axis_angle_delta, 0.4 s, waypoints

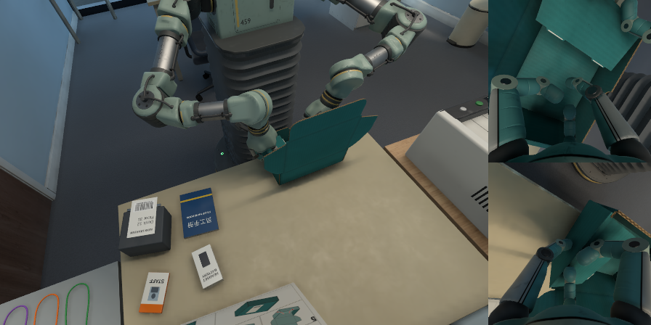R 460 -123 54, 0 16 -99, 0 99 16, 11, tips 0 -3 148, 16 10 108, -16 10 108. L 457 16 73, 1 -42 -91, -47 -80 37, 10, tips 0 1 148, 16 -9 108, -17 -10 108. Base. Camera 906 -321 704, -57 15 -81, 35 93 -7

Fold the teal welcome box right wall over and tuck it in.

right position: -0.1 0.0 -0.8; rotation: 0.45 0.89 0.08 0.5; gripper: 1.3; thumb: 0.0 1.3 -0.7; index: -0.1 -0.4 -0.1; middle: -0.1 -0.3 0.1
left position: 0.2 -6.4 1.2; rotation: -1.00 0.03 -0.02 22.1; gripper: 1.0; thumb: 0.0 -0.2 -0.1; index: 0.0 0.0 0.0; middle: 0.0 0.0 0.0
base: 0.0 0.0 0.0
